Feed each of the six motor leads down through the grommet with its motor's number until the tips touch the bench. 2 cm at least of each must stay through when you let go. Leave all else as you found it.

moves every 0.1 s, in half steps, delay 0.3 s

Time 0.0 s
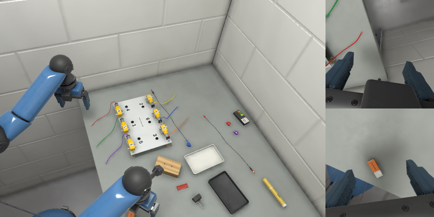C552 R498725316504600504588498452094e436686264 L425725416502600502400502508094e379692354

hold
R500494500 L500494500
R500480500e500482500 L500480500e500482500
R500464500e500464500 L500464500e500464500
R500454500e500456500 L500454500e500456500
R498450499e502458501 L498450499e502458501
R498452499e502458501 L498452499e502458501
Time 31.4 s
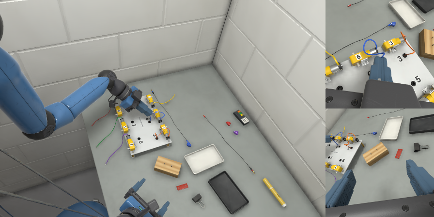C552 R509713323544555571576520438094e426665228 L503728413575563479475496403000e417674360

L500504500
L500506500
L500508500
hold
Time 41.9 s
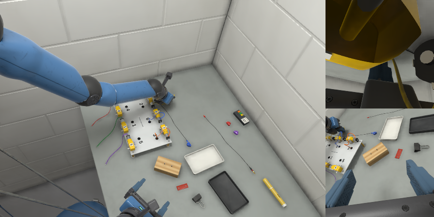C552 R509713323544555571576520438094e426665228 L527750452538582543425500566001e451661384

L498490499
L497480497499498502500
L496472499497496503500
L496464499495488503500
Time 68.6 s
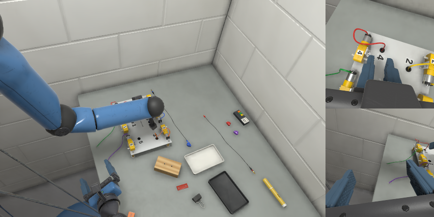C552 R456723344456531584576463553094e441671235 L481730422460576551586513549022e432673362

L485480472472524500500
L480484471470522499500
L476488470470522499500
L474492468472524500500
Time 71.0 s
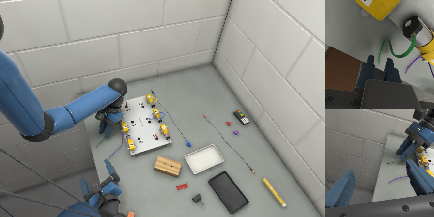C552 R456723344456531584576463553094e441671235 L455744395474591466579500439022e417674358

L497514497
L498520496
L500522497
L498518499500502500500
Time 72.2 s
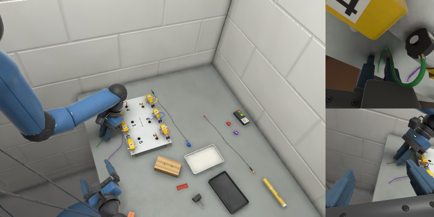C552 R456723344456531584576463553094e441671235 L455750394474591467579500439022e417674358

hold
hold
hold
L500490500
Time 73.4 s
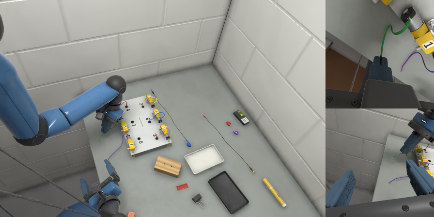C552 R456723344456531584576463553094e441671235 L458734395478595478586508449001e413675353

L523458513530476499500
L524464515528476500500
L526468516528476500500
L526474516530478499500
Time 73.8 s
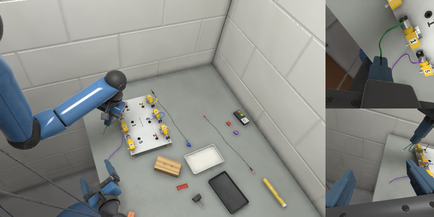C552 R456723344456531584576463553094e441671235 L462723398482598496593516468001e410674351

L526480516530478499500
L527484517530476499500
L530490520530476499500
L530496520528478500500
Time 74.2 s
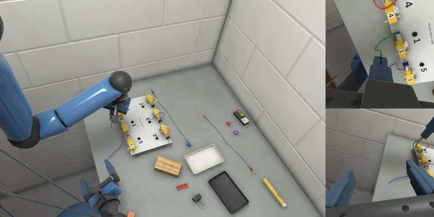C552 R456723344456531584576463553094e441671235 L467718401481597513597520487001e410674352

L527502520528478500500
L529508521530476499500
L527512520530476499500
L527516520530478499500
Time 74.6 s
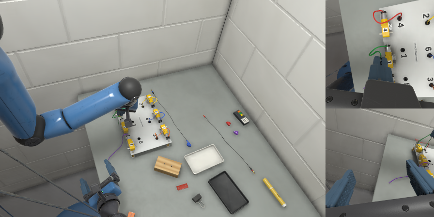C552 R456723344456531584576463553094e441671235 L473716405478593530597520509001e414675354

L527522520530478499500
L526526519530478499500
L523526516530478499500
L517524514530478499500
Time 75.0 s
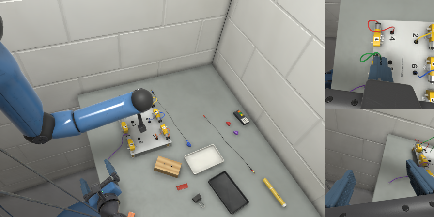C552 R456723344456531584576463553094e441671235 L480720410470583548593514533001e422674357

L514520511528478497500
L509514508521484499500
L505508504513490500500
L502504501506494499500
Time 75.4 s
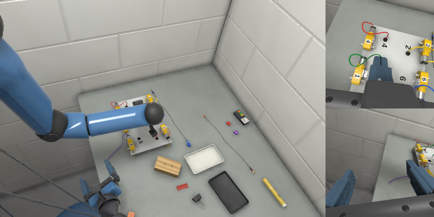C552 R456723344456531584576463553094e441671235 L484725413462571560586504551001e430673359

hold
hold
hold
hold
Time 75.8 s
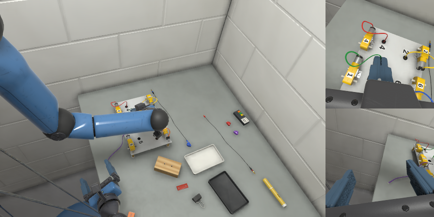C552 R456723344456531584576463553094e441671235 L485727414459567562583500556001e433672359

hold
hold
L500502497507498501500
L498502496512494502500
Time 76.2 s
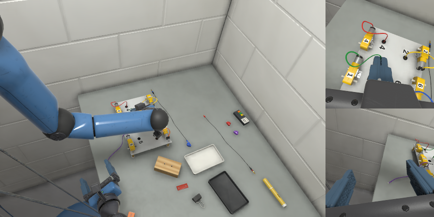C552 R456723344456531584576463553094e441671235 L485727414459567562583500555001e433672359

L498502493512494502500
L498502493509494502500
L498504496506496502500
L498504499
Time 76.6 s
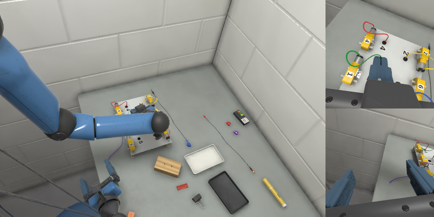C552 R456723344456531584576463553094e441671235 L485727413456563565581497558001e434672359

hold
hold
L500500500
hold
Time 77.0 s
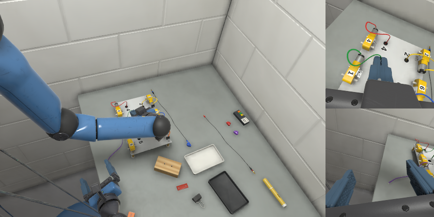C552 R456723344456531584576463553094e441671235 L485728413454560565580497559001e436672359

hold
hold
hold
hold
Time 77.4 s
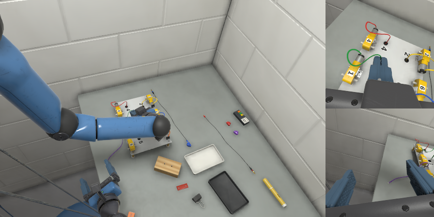C552 R456723344456531584576463553094e441671235 L485728413454560565580497559001e436672359

L498500499
L498502499
L498504499
L500506500
L500508500
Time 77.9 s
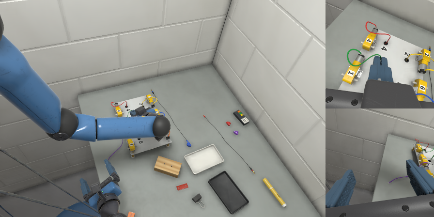C552 R456723344456531584576463553094e441671235 L484728412454560565580497559001e436672359

hold
hold
hold
hold
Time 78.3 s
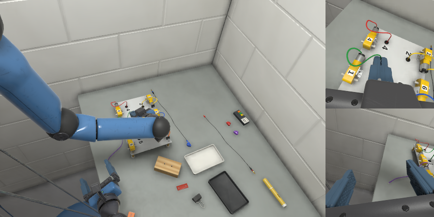C552 R456723344456531584576463553094e441671235 L484730412454560565580497559001e436672359

L501508498503498500500
L503514497504498498500
L501516496506498499500
L498516496
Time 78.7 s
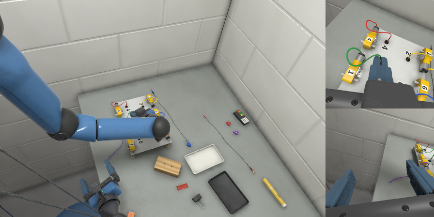C552 R456723344456531584576463553094e441671235 L484730412454560566580496560001e436672359

L498510499
hold
L500500500
hold
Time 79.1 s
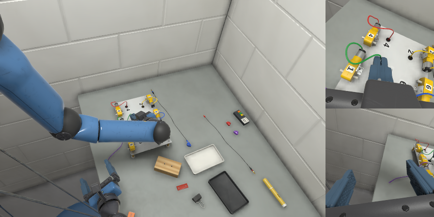C552 R456723344456531584576463553094e441671235 L485733412453558567580494560001e438671359

hold
hold
hold
hold
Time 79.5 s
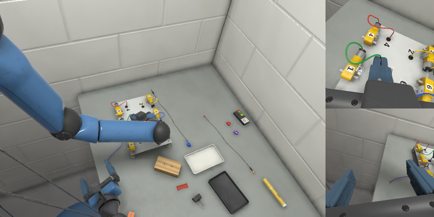C552 R456723344456531584576463553094e441671235 L484733412454558567580494560001e438671359

hold
hold
L499500502
L499504502
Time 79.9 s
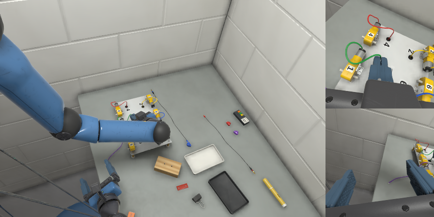C552 R456723344456531584576463553094e441671235 L485733412454558567580494560001e438671359

L498510499
L501516496497500500500
L504518493494500501500
L502518494493500499500
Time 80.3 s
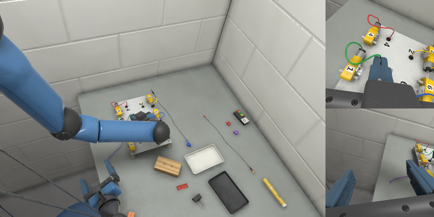C552 R456723344456531584576463553094e441671235 L484734412454558567580494560001e438671359

L501516496493500499512
L500510497
hold
hold
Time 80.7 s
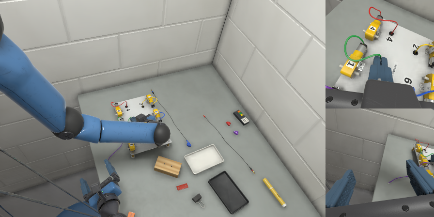C552 R456723344456531584576463553094e441671235 L485738411454561564580497561001e440671359

hold
hold
hold
hold
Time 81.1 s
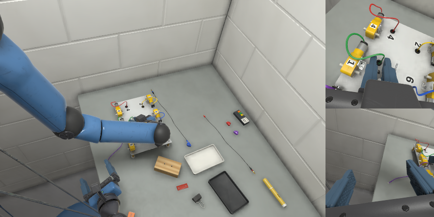C552 R456723344456531584576463553094e441671235 L485739410454562563580498561013e440671359

hold
hold
hold
L504498495499500502509
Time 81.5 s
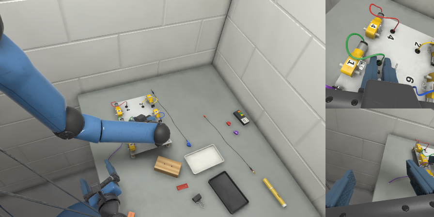C552 R456723344456531584576463553094e441671235 L485739410454562563580498561013e440671359

L508494491
L511488483495506496500
L515482479489512491500
L514478473483518489500
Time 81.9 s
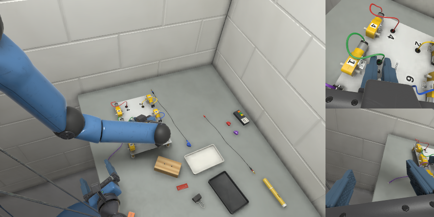C552 R456723344456531584576463553094e441671235 L485738409453562563580499561014e441670359

L513474472480524486500
L507472472477526487500
L503472474476526488500
L500474474475526490500
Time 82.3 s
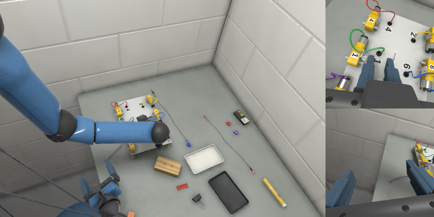C552 R456723344456531584576463553094e441671235 L489734404467572561587498550022e431673357

L496474476474526491500
L492476475475526492500
L486480473475526492500
L482484472474526494500
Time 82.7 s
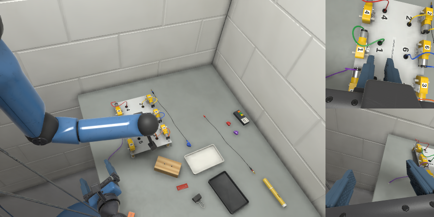C552 R456723344456531584576463553094e441671235 L489728398485585550595498531022e419674355

L479488472473526495500
L475494471473526498500
L472498471472526500500
L470504470473526501500
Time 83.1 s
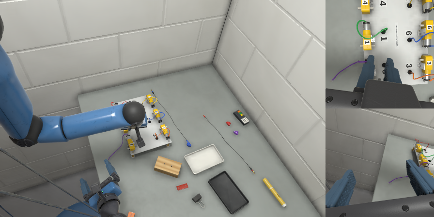C552 R456723344456531584576463553094e441671235 L485724392498594534599498512022e409674353

L469510469473526501500
L467516470472526503500
L466518472473526504500
L466526472474526507500
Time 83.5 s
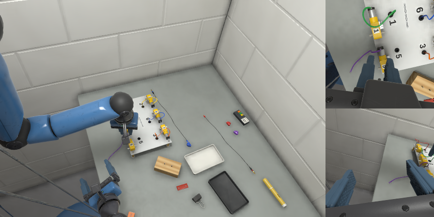C552 R456723344456531584576463553094e441671235 L479725385503599513600499492022e402674350

L469532475474526507500
L472538477474526510500
L475542480475526511500
L480542486475526511500
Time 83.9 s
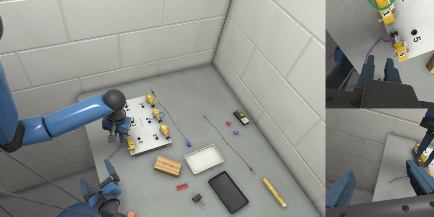C552 R456723344456531584576463553094e441671235 L471730379499600493596499472022e400673348

L484540492474526512500
L491536495476526514500
L496528499479524513500
L497518500485518511500
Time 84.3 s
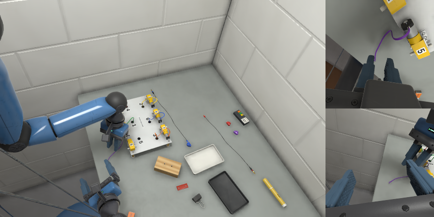C552 R456723344456531584576463553094e441671235 L467739376488596475589499454022e406674350

L499510502492512506500
L499504502496506502500
hold
L498498499500500500500
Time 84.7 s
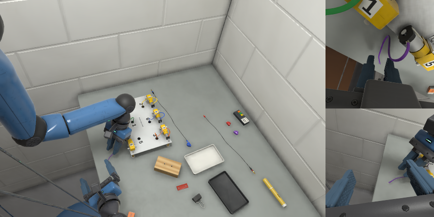C552 R456723345456531584576463553094e441671235 L466744376476591466581500441022e414675354

hold
L500502500
L501508498
L500514497
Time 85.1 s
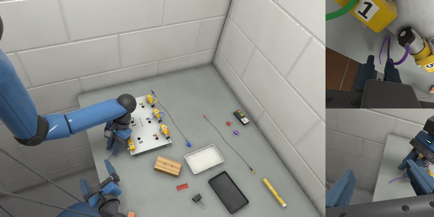C552 R456723344456531584576463553094e441671235 L466744376475591466581500441022e414675354

L498518496
L497522497502500501500
L498518499
L500514500
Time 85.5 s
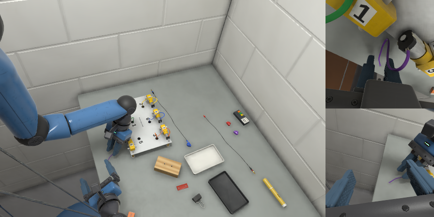C552 R456723344456531584576463553094e441671235 L466747375475591466581500441022e414675355

hold
L500502500
L500500500499500502478
hold
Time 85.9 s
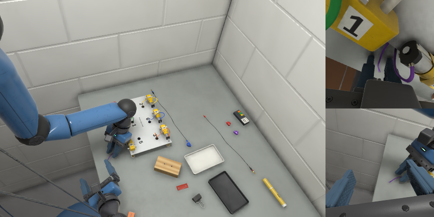C552 R456723344456531584576463553094e441671235 L466750375475591466581500441022e415675355

hold
hold
hold
hold
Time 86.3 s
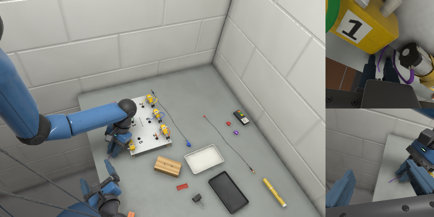C552 R456723344456531584576463553094e441671235 L466750375474591466581501441004e415675355

hold
hold
L500488500
L502472501501500498500
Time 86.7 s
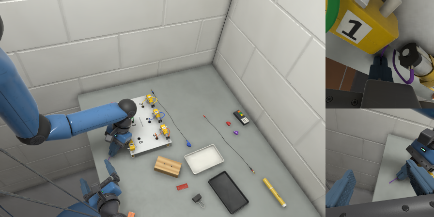C552 R456723344456531584576463553094e441671235 L466750375474590466581501441001e415675355

L506452502507494495500
L509436502512488492500
L512430505519482487500
L513432506524478486500
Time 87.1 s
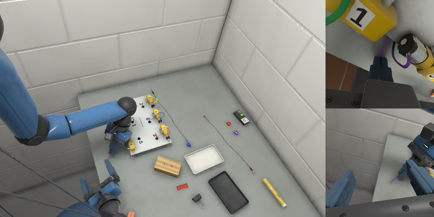C552 R456723345456531584576463553094e441671235 L466744376477592468582501442001e413675354

L516438508527476486500
L521444509527476486500
L524450512527474489500
L525458513529474490500
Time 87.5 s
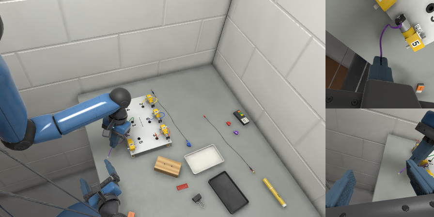C552 R456723344456531584576463553094e441671235 L469730377490598481590501456001e405674350

L527464514529476490500
L526470516528476492500
L527478517528476495500
L530484517529476496500
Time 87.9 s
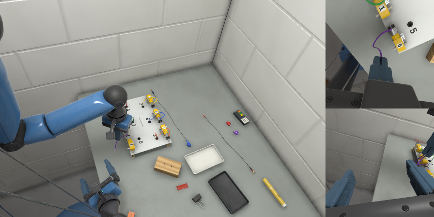C552 R456723344456531584576463553094e441671235 L475720380500600502596500474001e401673349

L530490517531478497500
L529496519531478497500
L530502520530476499500
L530508520530476499500
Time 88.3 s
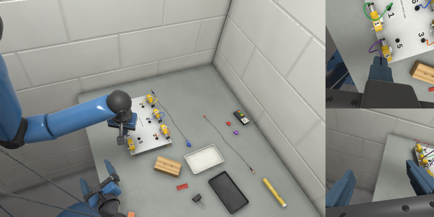C552 R456723344456531584576463553094e441671235 L481716383501597525600501492001e403674352

L530516520530476501500
L529522519530476504500
L526526519530476504500
L523528516529476506500
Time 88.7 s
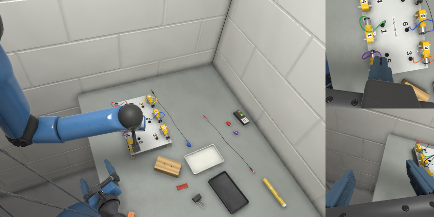C552 R456723344456531584576463553094e441671235 L488718388495589546599500510001e411674354

L520526514528478507500
L517522511528478507500
L509518508521482507500
L505510504513488506500
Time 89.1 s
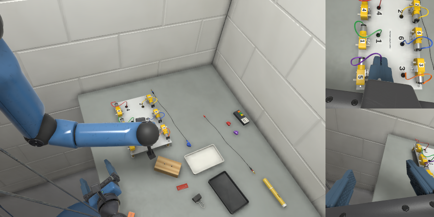C552 R456723344456531584576463553094e441671235 L493724392481576563596501528001e424674355

L502504501
hold
hold
hold
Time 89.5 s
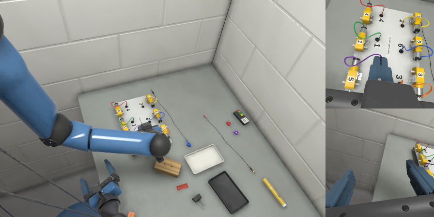C552 R456723344456531584576463553094e441671235 L495727393472567569593500538001e432673354

hold
hold
hold
L497502500507496495500
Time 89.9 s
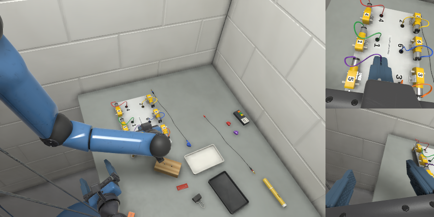C552 R456723344456531584576463553094e441671235 L494727393472567569593500537001e432673354

L494502498512492489500
L494502498512492489500
L496502499510494490500
L496504499
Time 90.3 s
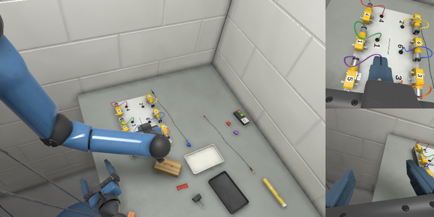C552 R456723344456531584576463553094e441671235 L494727393472565571591495540001e432673354

hold
hold
hold
L500500500
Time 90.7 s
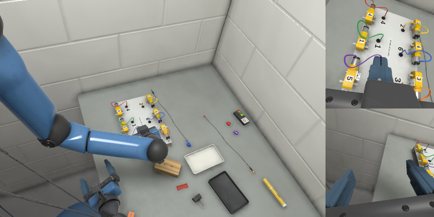C552 R456723344456531584576463553094e441671235 L493728392473563573590489542001e431673354

hold
hold
hold
L500500503
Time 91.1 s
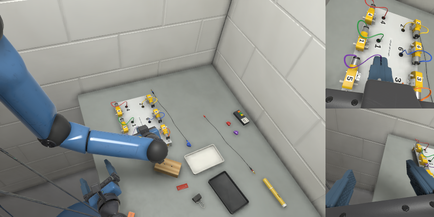C552 R456723344456531584576463553094e441671235 L493728392473563573590490542001e431673354

hold
L499502502
L500504500
L500506500
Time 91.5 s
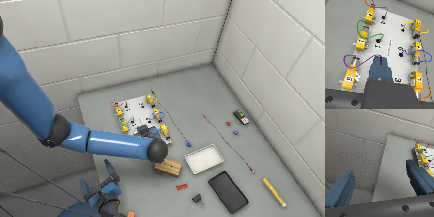C552 R456723344456531584576463553094e441671235 L493728393473563573590490542001e431673354

L500508500
hold
L500502500
hold
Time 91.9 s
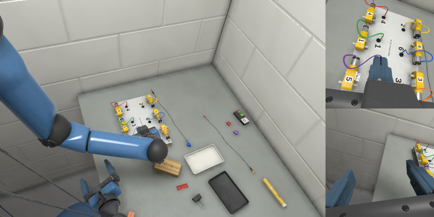C552 R456723344456531584576463553094e441671235 L493729393473563573590490542001e431673354

hold
hold
L498504499503498497500
L497508497505498497500
L495512496507500498500
